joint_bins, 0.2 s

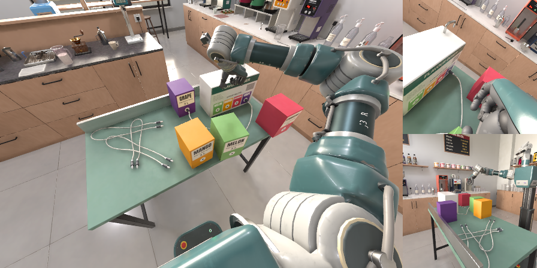R joints 109 61 -104 103 -117 102 -62, 553 -356 345, 14 4 -99, 21 -98 -1, 14, tips 17 26 107, 17 68 108, 6 44 74, -10 40 66, -21 39 60. Torso joints 834. Base. Camera 119 -39 688, 56 -24 -80, -40 -92 -1

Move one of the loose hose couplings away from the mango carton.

128 128 128 128 128 128 128 37 128 128 128 128 128 128 128 128 128 128 128 128 128 128 128 128 136 136 145
